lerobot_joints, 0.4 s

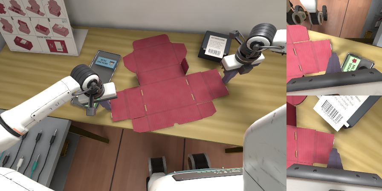R joints 106 40 -115 97 -81 76 46, 484 -218 19, 0 -3 -100, 13 -99 3, 0. L joints 115 62 -123 112 -84 77 54, 414 320 19, -1 3 -100, -13 99 3, 0. Torso joints 269. Base. Camera 185 133 643, 39 4 -92, -8 -99 -8
{"right_j1.pos": 105.9, "right_j2.pos": 40.4, "right_j3.pos": -114.7, "right_j4.pos": 96.9, "right_j5.pos": -80.5, "right_j6.pos": 76.2, "right_j7.pos": 45.5, "right_grip.pos": 0, "left_j1.pos": 114.9, "left_j2.pos": 62.3, "left_j3.pos": -123.4, "left_j4.pos": 112.3, "left_j5.pos": -84.4, "left_j6.pos": 77.2, "left_j7.pos": 53.8, "left_grip.pos": 0, "t1.pos": 268.8, "forward.pos": 0.0, "left.pos": 0.0, "turn_left.pos": 0.0}

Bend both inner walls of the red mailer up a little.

{"right_j1.pos": 108.8, "right_j2.pos": 38.2, "right_j3.pos": -111.4, "right_j4.pos": 96.9, "right_j5.pos": -76.4, "right_j6.pos": 79.3, "right_j7.pos": 47.1, "right_grip.pos": 0, "left_j1.pos": 117.5, "left_j2.pos": 59.7, "left_j3.pos": -119.5, "left_j4.pos": 112.0, "left_j5.pos": -79.1, "left_j6.pos": 80.4, "left_j7.pos": 55.3, "left_grip.pos": 0, "t1.pos": 268.9, "forward.pos": -0.1, "left.pos": 0.0, "turn_left.pos": 0.0}
